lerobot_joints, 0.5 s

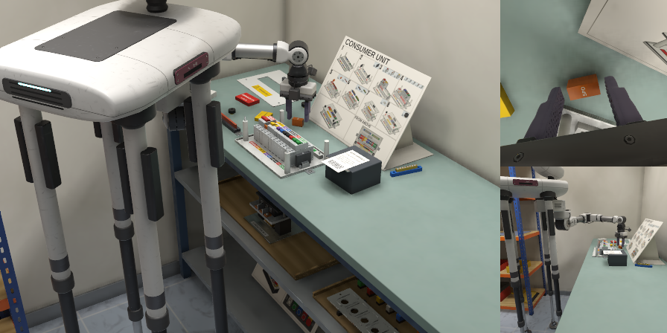R joints -38 95 92 103 86 87 -70, 728 -116 33, 0 -1 -100, 9 -100 1, 50. Torso joints 612. Base. Camera -1208 -1036 1077, 75 43 -50, 48 -87 -3
{"j1.pos": -38.5, "j2.pos": 95.1, "j3.pos": 92.0, "j4.pos": 103.5, "j5.pos": 85.5, "j6.pos": 86.5, "j7.pos": -70.1, "grip.pos": 45, "t1.pos": 612.3, "forward.pos": 0.0, "left.pos": 0.0, "turn_left.pos": 0.0}

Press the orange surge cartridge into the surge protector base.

{"j1.pos": -38.5, "j2.pos": 95.7, "j3.pos": 91.3, "j4.pos": 103.5, "j5.pos": 84.7, "j6.pos": 87.1, "j7.pos": -70.0, "grip.pos": 24, "t1.pos": 612.4, "forward.pos": -0.1, "left.pos": -0.1, "turn_left.pos": 0.0}
